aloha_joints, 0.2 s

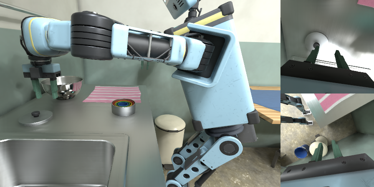R joints 127 64 -94 122 103 -87 -39, 412 -265 1033, 1 12 -99, 99 13 3, 30. L joints 124 53 -102 74 97 -90 -48, 572 422 1004, -1 0 -100, -93 -37 0, 52. Torso joints 439. Base. Camera 39 806 1205, 33 -89 -32, -93 -36 3
[2.172, 0.922, -1.781, 1.288, 1.700, -1.564, -0.836, 0.47, 2.219, 1.108, -1.648, 2.129, 1.794, -1.523, -0.678, 0.27, 0.439, 0.000, 0.000, 0.000]

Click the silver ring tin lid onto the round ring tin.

[2.129, 0.878, -1.777, 1.159, 1.695, -1.542, -0.919, 0.47, 2.219, 1.108, -1.648, 2.128, 1.794, -1.523, -0.679, 0.27, 0.439, 0.000, 0.000, 0.000]
